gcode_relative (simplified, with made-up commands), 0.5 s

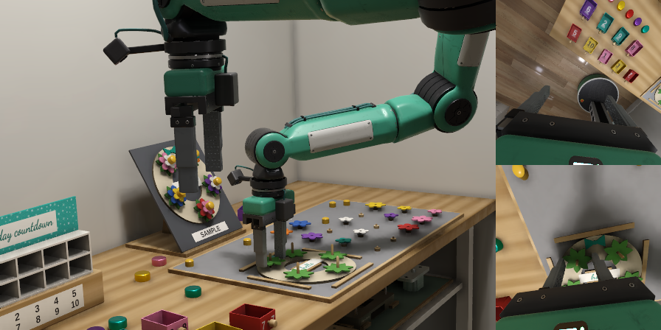R 484 -188 36, 0 0 -100, -42 -91 -1, 53. L 467 363 310, 0 0 -100, 0 -100 0, 110. Base. Camera 236 1246 483, 19 -96 -18, -98 -19 -4

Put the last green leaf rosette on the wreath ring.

T1 G91 G1 X0.1 Y-0.7 Z-5.0 A0.0 B0.0 C0.0 S49.1
